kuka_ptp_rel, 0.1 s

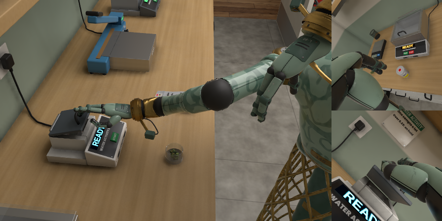R joints 95 1 -52 92 13 55 49, 487 -481 89, 55 -42 -73, 58 -44 69, 24, tips 40 71 67, 22 120 81, 3 95 104. L joints 150 -2 88 64 112 97 -113, 346 -46 386, 0 0 -100, -100 0 0, 81, tips 13 10 103, 18 -89 104, 3 -89 105. Torso joints 740. Camera 755 163 720, -48 -59 -65, -78 63 1

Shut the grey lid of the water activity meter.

R: PTP_REL {A1 -2.28, A2 -0.47, A3 -0.19, A4 -0.77, A5 2.30, A6 0.49, A7 0.13}
R: GRIP(24.5)
L: PTP_REL {A1 -0.02, A2 0.04, A3 -0.01, A4 0.13, A5 -0.01, A6 -0.05, A7 0.08}
